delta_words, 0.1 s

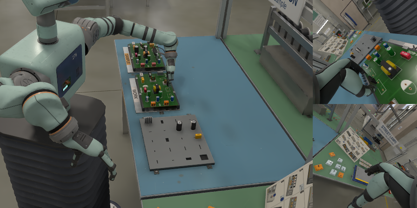R -123 618 563, 0 100 0, 96 0 -27, 81, tips 13 -10 103, 18 89 104, 3 90 105. L 104 965 1489, 0 100 -1, -17 0 99, 19, tips 13 -17 105, 12 -60 106, 6 -37 55. Base. Camera 1040, 2 60 80, 100 -4 0

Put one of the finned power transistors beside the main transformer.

R right 0 L left 1 down 15 away 6 tipaway 0 close 15t500493499i500507499m500500500 B500500500
